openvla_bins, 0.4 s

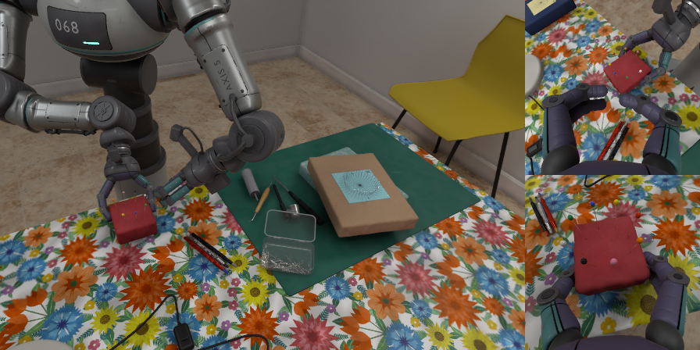R -223 60 610, 24 95 -20, -93 17 -31, 59, tips 0 -37 96, 8 32 97, -8 33 97. L -146 26 531, -82 45 37, 16 -44 88, 10, tips 0 12 84, 8 -10 85, -8 -10 85. Camera 471, 7 -76 -64

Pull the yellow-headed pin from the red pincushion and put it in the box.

128 128 128 128 128 128 134 128 128 128 128 128 128 128 128 128 100 131 129 154 78 120 35 128 128 128 128 128 128 128 128 128
